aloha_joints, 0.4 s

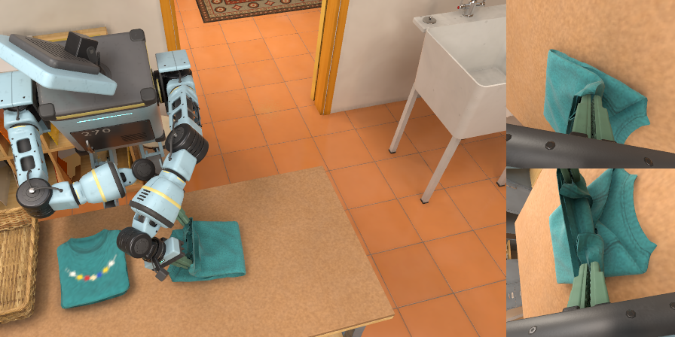R joints 105 -1 -92 102 -148 73 125, 470 183 872, 57 45 -69, -7 -81 -59, 3. L joints 128 1 -124 53 -86 96 -137, 628 168 873, -1 58 -81, -7 -81 -58, 2. Torso joints 372. Base. Camera 1325 190 2048, -64 17 -75, 25 97 0
[2.238, 0.015, -2.165, 0.928, -1.493, 1.677, -2.383, 0.02, 1.831, -0.018, -1.611, 1.773, -2.586, 1.268, 2.183, 0.03, 0.372, 0.000, 0.000, 0.000]

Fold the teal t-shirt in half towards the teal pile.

[2.156, -0.114, -2.236, 0.761, -1.543, 1.738, -2.409, 0.00, 1.751, 0.070, -1.632, 1.832, -2.735, 1.135, 2.276, 0.00, 0.372, 0.000, 0.000, 0.000]
